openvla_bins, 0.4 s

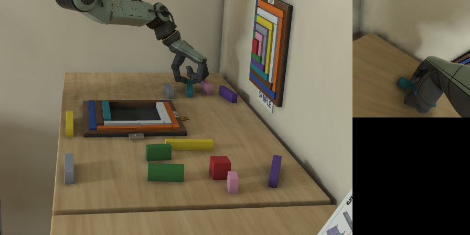R 47 -112 1948, -5 94 33, 100 5 1, 5, tips 22 37 128, 24 71 130, 8 52 86, -13 49 76. Base. Camera 542, 5 -94 -33

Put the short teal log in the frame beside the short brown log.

127 110 119 129 125 126 0 127 129 127 128 126 128 128 128 123 128 128 125 128 128 128
